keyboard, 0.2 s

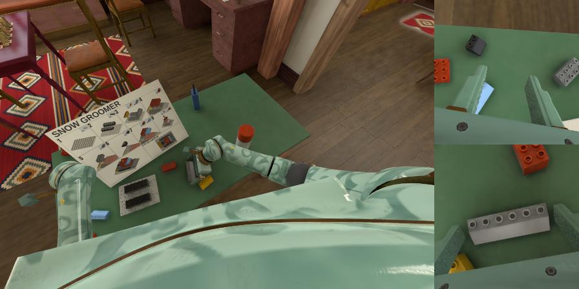R -117 661 230, -56 82 -13, -22 1 98, 110. L -508 563 72, -59 77 -23, -35 1 94, 48. Base. Camera 686, 0 88 48, 100 0 0

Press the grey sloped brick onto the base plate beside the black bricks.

R> f1
